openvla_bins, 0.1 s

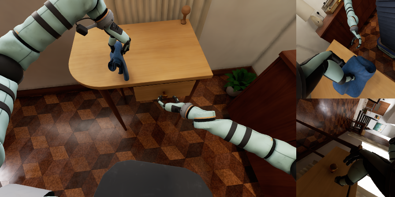R 92 -2 647, -9 -56 82, -99 11 -4, 47, tips 13 10 104, 18 69 105, 4 69 105. L -105 -170 524, -18 47 86, -98 -13 -14, 9, tips 15 -18 105, 18 -41 105, 3 -39 106. Base. Camera 650, -3 -49 -87

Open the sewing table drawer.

126 125 134 128 128 128 148 128 128 128 128 128 128 128 128 128 128 128 128 128 128 128 0 128 128 128 128 128 128 128 128 128 128 128 128
